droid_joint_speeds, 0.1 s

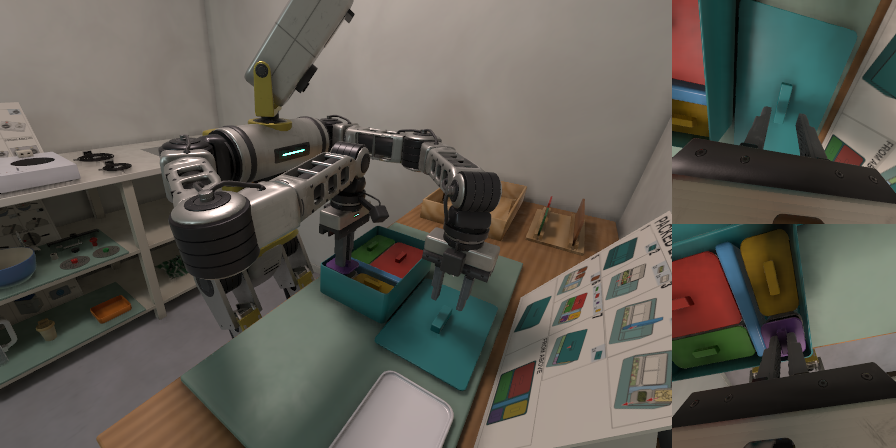R joints 89 30 -83 125 -87 96 -83, 309 -66 98, 0 0 -100, -1 -100 0, 11. L joints 92 -2 -90 54 -89 91 -35, 524 -34 83, 0 1 -100, 100 -2 0, 36. Torso joints 384. Base. Camera 607 -533 449, -51 74 -44, 81 58 4

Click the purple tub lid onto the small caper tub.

[-0.10, 0.05, -0.08, 0.02, -0.15, -0.06, -0.04, 1.00, 0.00, 0.00, 0.00, -0.01, 0.00, 0.00, -0.01, 0.67, 0.001, 0.000, 0.000, 0.00]
